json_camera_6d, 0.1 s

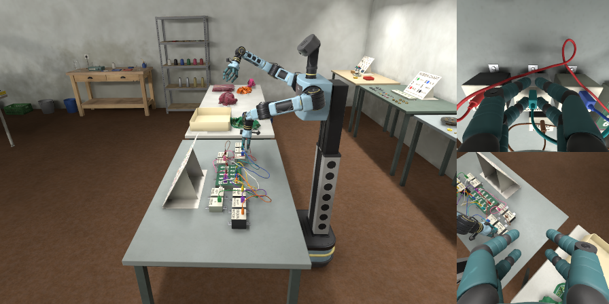R 0 -538 2045, -40 92 1, -67 -30 68, 40, tips 19 -28 131, 19 28 131, -19 28 131, -19 -28 131. L 120 -37 1959, -9 90 42, -3 42 -91, 5, tips 19 11 131, 19 -11 131, -19 -12 132, -19 12 132. Base. Camera 888, -2 -90 -43
{"right": {"position": [0.000, -0.538, 2.045], "rotation": [-0.624, -0.265, -0.735, -0.672, -0.299, 0.678], "gripper": 0.040, "thumb": [0.019, -0.028, 0.131], "index": [0.019, 0.028, 0.131], "middle": [-0.019, 0.028, 0.131], "ring": [-0.019, -0.028, 0.131]}, "left": {"position": [0.120, -0.037, 1.959], "rotation": [0.995, 0.097, 0.008, -0.034, 0.423, -0.905], "gripper": 0.005, "thumb": [0.019, 0.011, 0.131], "index": [0.019, -0.011, 0.131], "middle": [-0.019, -0.012, 0.132], "ring": [-0.019, 0.012, 0.132]}, "base": [0.000, 0.000, 0.000]}

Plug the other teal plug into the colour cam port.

{"right": {"position": [0.000, -0.537, 2.045], "rotation": [-0.624, -0.264, -0.735, -0.672, -0.300, 0.678], "gripper": 0.040, "thumb": [0.019, -0.028, 0.131], "index": [0.019, 0.028, 0.131], "middle": [-0.019, 0.028, 0.131], "ring": [-0.019, -0.028, 0.131]}, "left": {"position": [0.121, -0.034, 1.960], "rotation": [0.996, 0.093, 0.005, -0.035, 0.422, -0.906], "gripper": 0.033, "thumb": [0.019, 0.025, 0.131], "index": [0.019, -0.025, 0.131], "middle": [-0.019, 0.006, 0.117], "ring": [-0.019, -0.007, 0.116]}, "base": [0.000, 0.000, 0.000]}
